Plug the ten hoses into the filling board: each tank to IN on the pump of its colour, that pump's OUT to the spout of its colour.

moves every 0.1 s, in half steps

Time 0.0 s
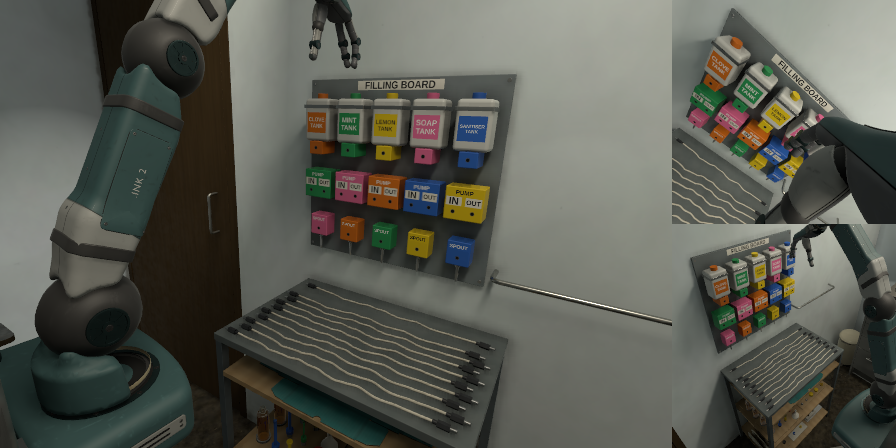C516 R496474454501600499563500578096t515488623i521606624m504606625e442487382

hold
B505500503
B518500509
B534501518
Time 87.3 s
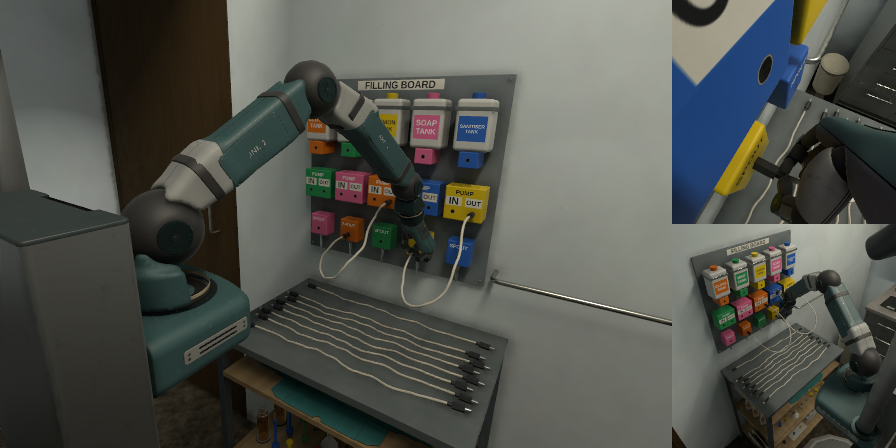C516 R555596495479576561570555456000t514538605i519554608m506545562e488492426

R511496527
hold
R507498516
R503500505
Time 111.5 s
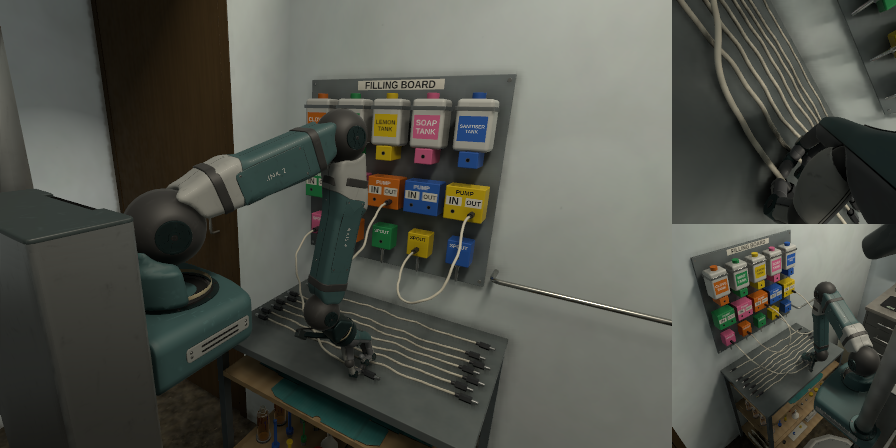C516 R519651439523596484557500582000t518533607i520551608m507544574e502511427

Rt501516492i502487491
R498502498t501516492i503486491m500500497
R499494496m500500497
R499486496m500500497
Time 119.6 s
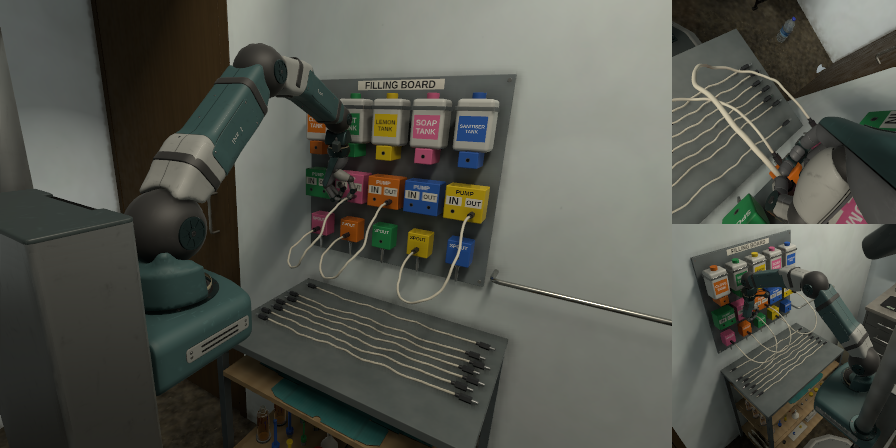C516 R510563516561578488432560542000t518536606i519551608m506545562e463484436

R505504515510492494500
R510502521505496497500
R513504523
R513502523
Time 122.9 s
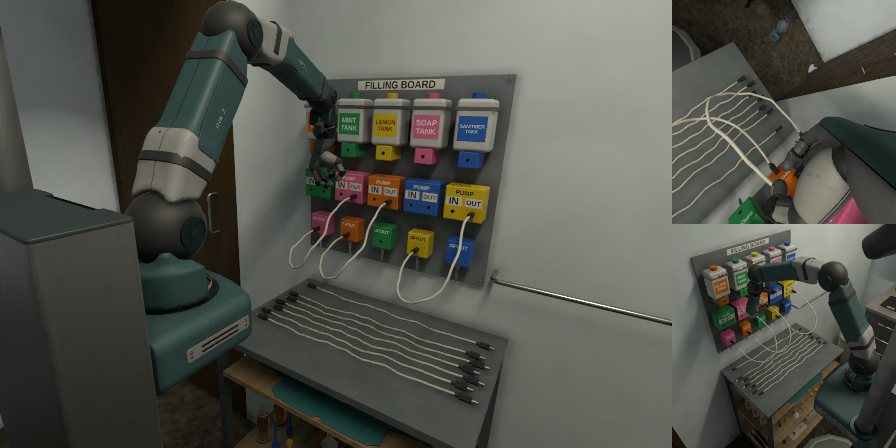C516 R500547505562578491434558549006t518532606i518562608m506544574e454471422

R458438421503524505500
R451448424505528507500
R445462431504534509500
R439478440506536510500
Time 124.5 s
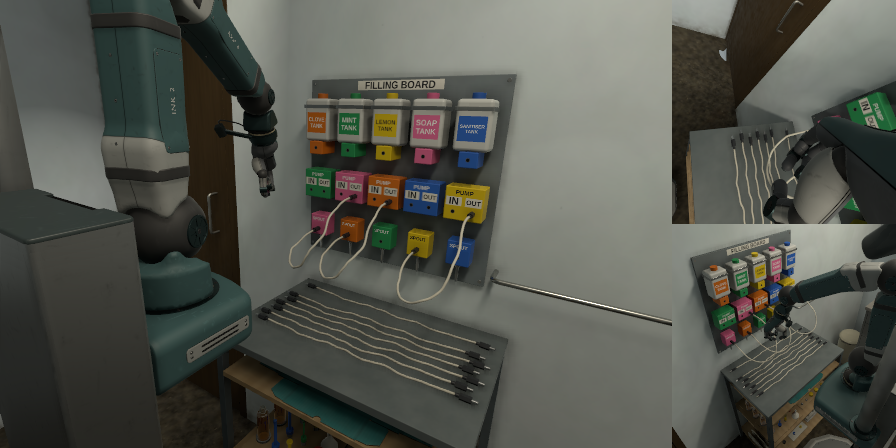C516 R457554471512595471498530595006t518532606i518562608m506544574e436459380

R474586509514534513500
R476584509514534513500
R476584509513532515500
R474586509511532515500
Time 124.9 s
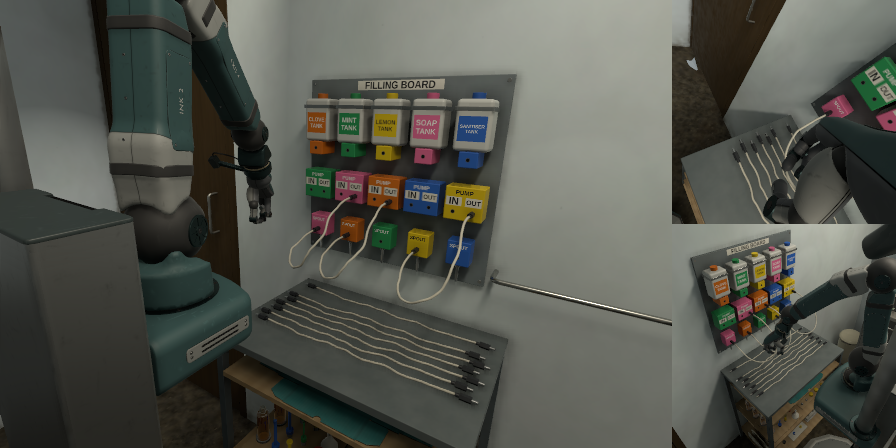C516 R452572473496597478519522596006t518532606i518562608m506544574e438459387

R474586509513532515500
R476588509513532515500
R479592510513532515500
R487596514515530516500
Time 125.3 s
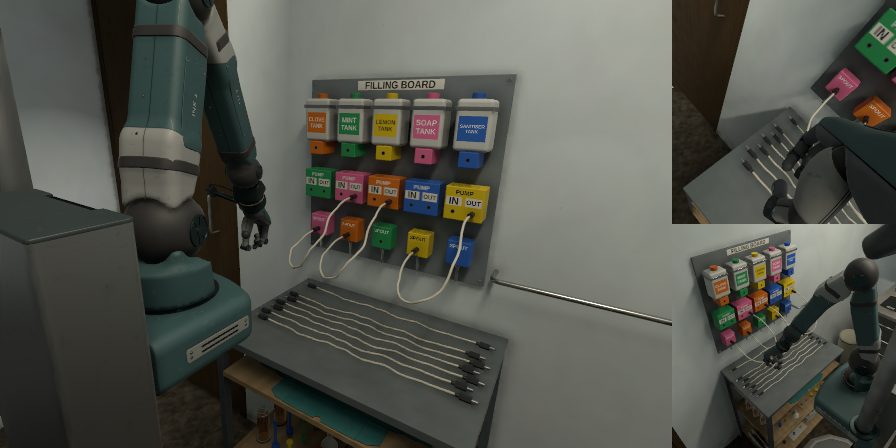C516 R447588475483598488536518592006t518532606i518562608m506544574e440461402

R498602518517530514500
R508606522518526512500
R515608526521524509500
R521606527521520507500
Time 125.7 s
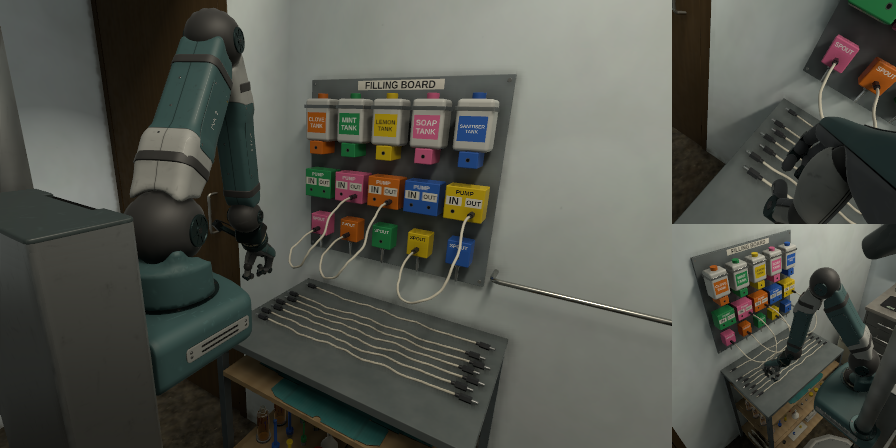C516 R447610480473596504552511585006t518532606i518562608m506544574e445472427

R523606527519520506500
R524604530517518506500
R527602535516514503500
R527596536512510503500
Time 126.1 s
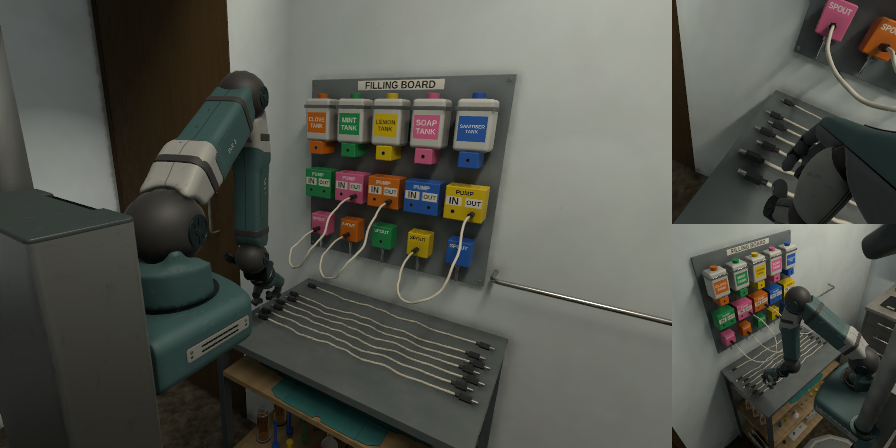C516 R452634488470593520562503578006t518532606i518562608m506544574e451494449

R525582534508508500500
R521556527
R514528513502502498500
hold
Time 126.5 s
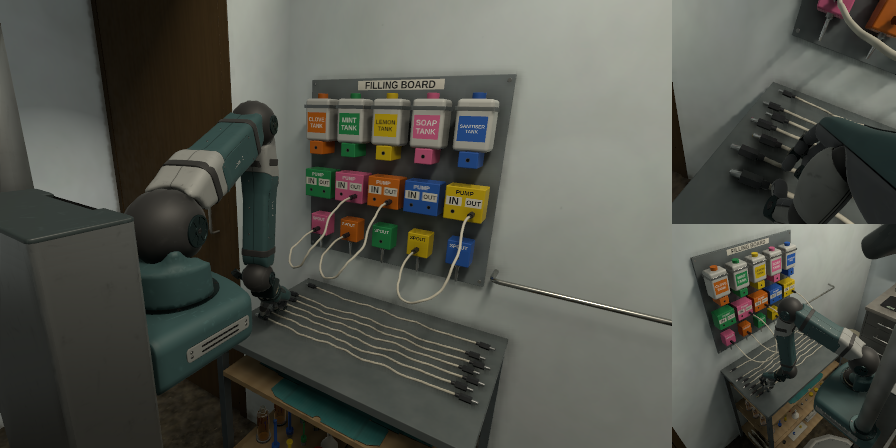C516 R455644492471593523564501577006t518532606i518562608m506544574e455508457

hold
hold
hold
R496518501500498500500
R491538502
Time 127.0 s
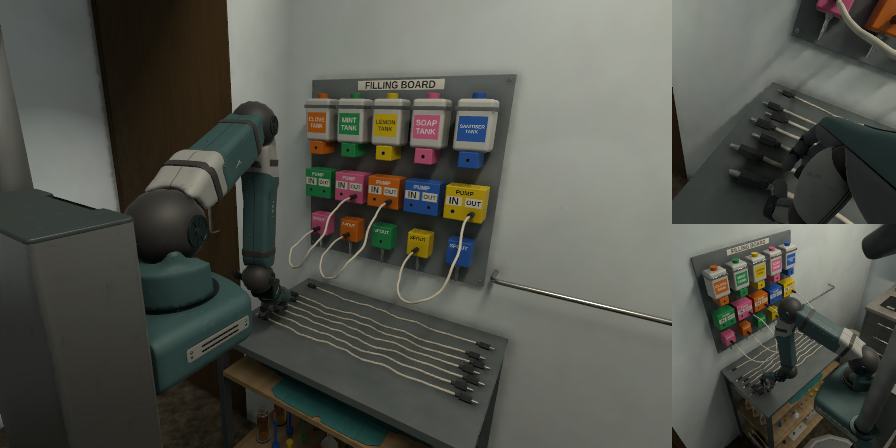C516 R455645492471593524564501577006t518532606i518562608m506544574e455509458

R491540504500498500500
R491528502500498500500
R494514501
hold
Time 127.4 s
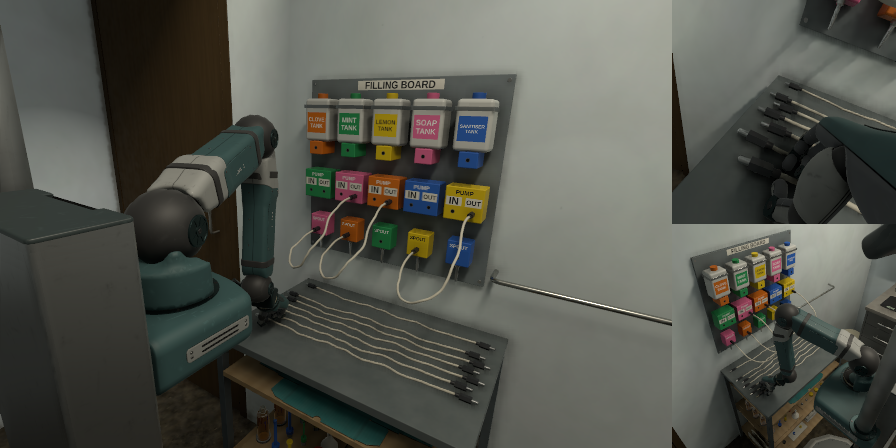C516 R454651493471593524563500577006t518532606i518562608m506544574e454515460

hold
hold
Rt500505500i500495500
hold
hold
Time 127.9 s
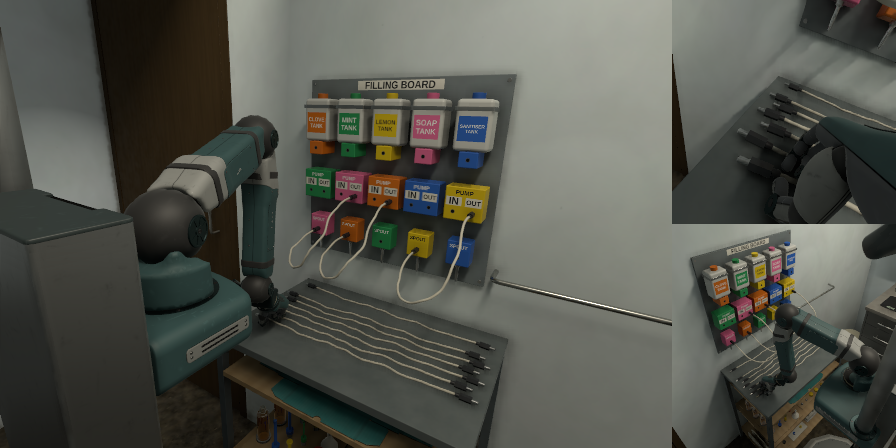C516 R454651493471593524563500577002t518535606i518561608m506544574e454516460

Ri500500499
hold
Rt500496500i500499500
R497504497t501500498i501495498m500500499
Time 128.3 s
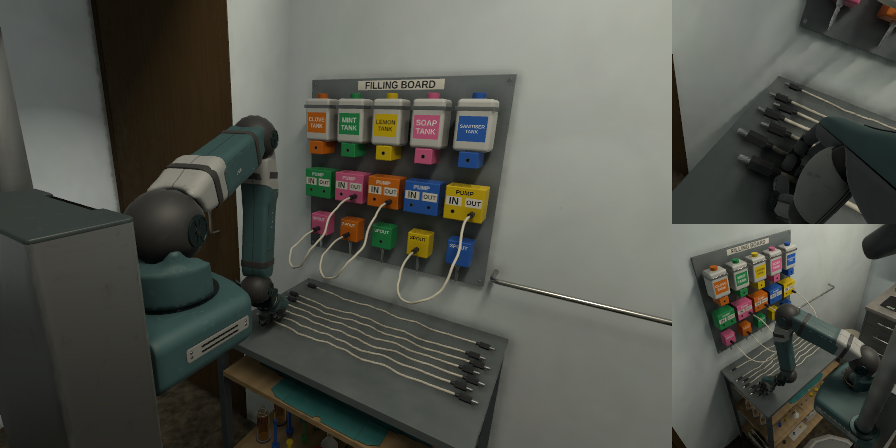C516 R454651493471593524563500578002t517536606i518562608m506544574e454516460

Rt500502500i500496500m500500501
Ri500499500m500500501
Ri500501500
Rt500502500
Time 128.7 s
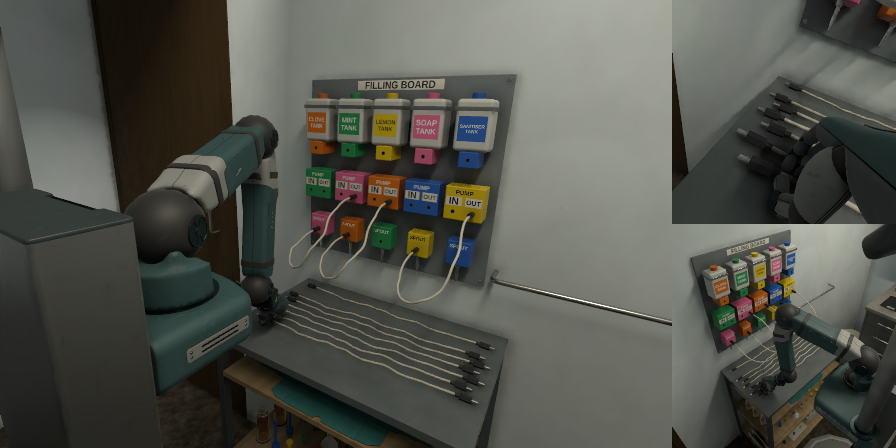C516 R454651493471593524563500578000t518538606i518561608m506544574e454516460

hold
hold
Rt500500499i500497499m500500499
Rt501505496i501492497m500500497
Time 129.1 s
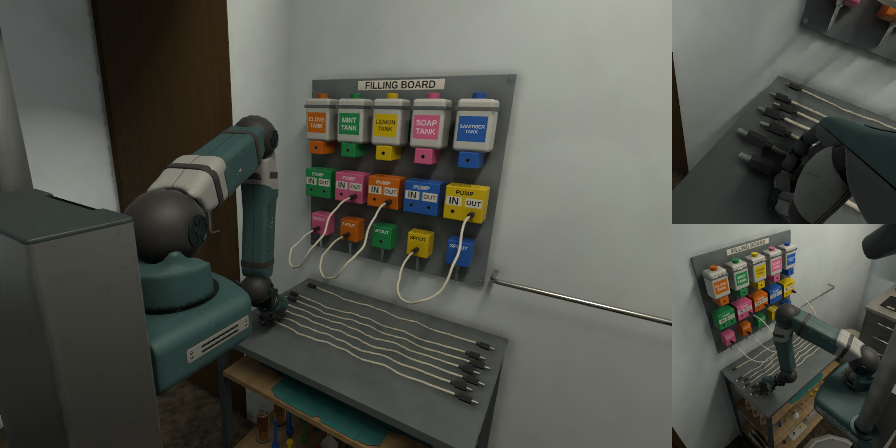C516 R454651493471593524563500578000t518539606i518561607m506544574e454516460

Rt500502501i500496501m500499500
Ri500502501m500500501
Rt500502499i501496499m500500501
Rt501508494i502489494m500500497
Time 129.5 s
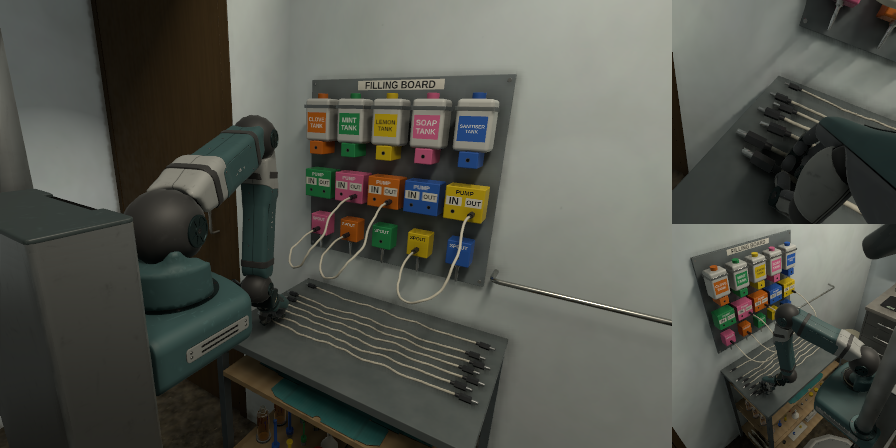C516 R454651493471593524563500578000t518541606i518560608m506543574e454516460

Rt502512491i503484492
R497500497m500500497
R497494495t502513492m500500497
R495482495m500500497
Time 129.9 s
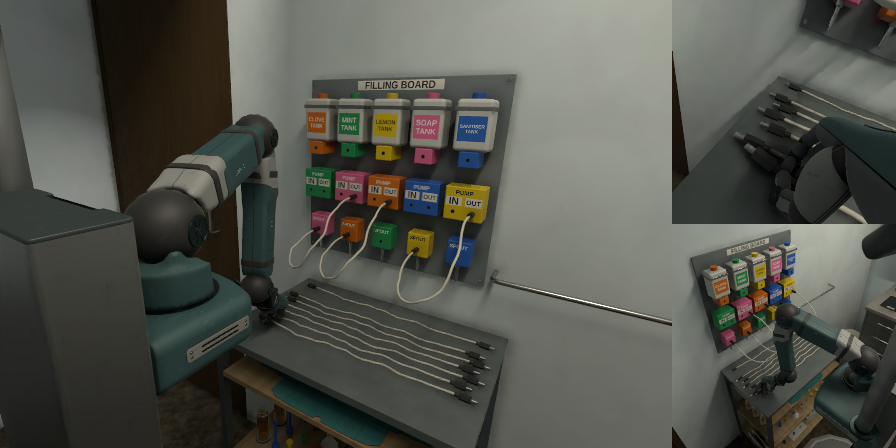C516 R454651493471593524563500578000t518542605i519557607m506543570e454515460

R495468497t501512493i502488494m500500497
R497452497500498500500t501508495i502492496m500500497
R495440493t500506497i500494497m500500497
R495448493m500500497
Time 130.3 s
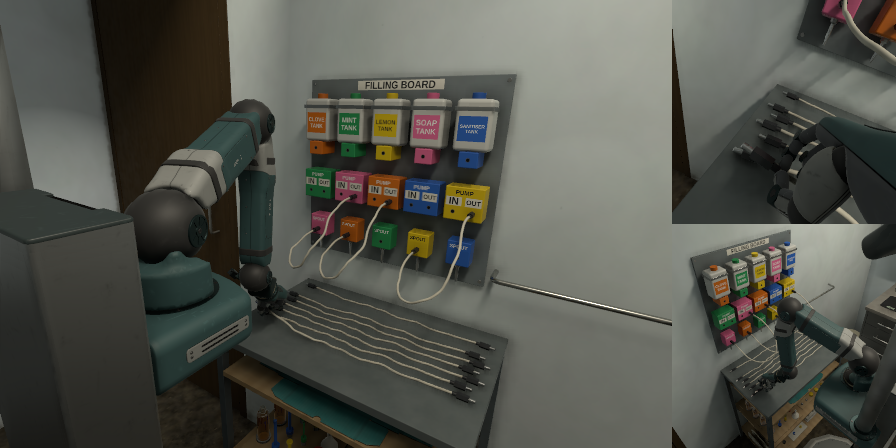C516 R453641492471593523563500578000t519541606i521557607m506543566e453506456

R497472497
Rm500501498
hold
Rm500501499
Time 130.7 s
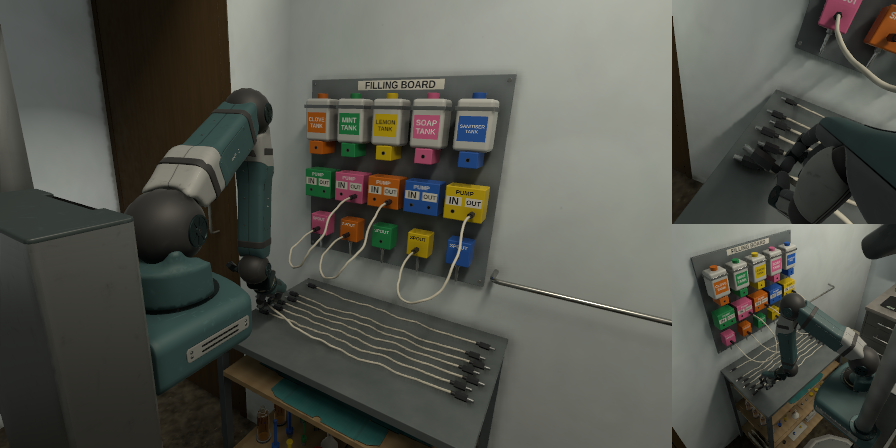C516 R452638491471593523562501578000t518541606i519557608m506544563e452502454

R499480494499506504500
R496444483499514514500
R491416476495522522500
R489406473491526525500i501493496
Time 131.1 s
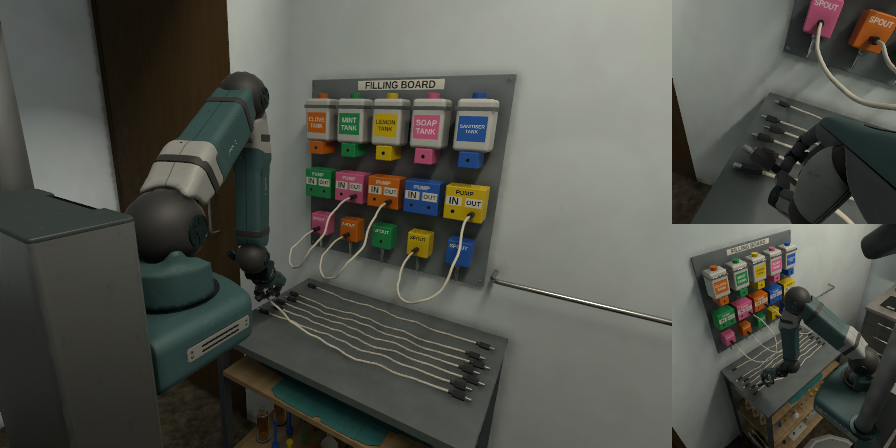C516 R451628489465590525569507572000t518541606i519557608m506545563e451492448

R489408475485526523500t501509495i501491496
R491412477481524522500t501510494i501490495
R491412477481524521500t501512492i502488493
R489410475481526521500t502514491i503487492
